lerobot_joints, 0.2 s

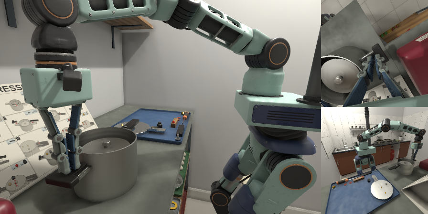R joints -26 67 47 56 -44 73 -98, 490 472 937, 0 1 -100, 29 96 0, 7. Torso joints 401. Base. Camera 235 719 1124, 25 -94 -23, -97 -26 2
{"j1.pos": -26.0, "j2.pos": 66.7, "j3.pos": 46.6, "j4.pos": 55.5, "j5.pos": -44.0, "j6.pos": 72.6, "j7.pos": -98.3, "grip.pos": 5, "t1.pos": 401.4, "forward.pos": 0.0, "left.pos": 0.0, "turn_left.pos": 0.0}

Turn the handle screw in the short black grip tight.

{"j1.pos": -27.3, "j2.pos": 66.1, "j3.pos": 43.7, "j4.pos": 55.0, "j5.pos": -41.2, "j6.pos": 72.2, "j7.pos": -69.9, "grip.pos": 0, "t1.pos": 401.8, "forward.pos": 0.0, "left.pos": 0.0, "turn_left.pos": 0.0}
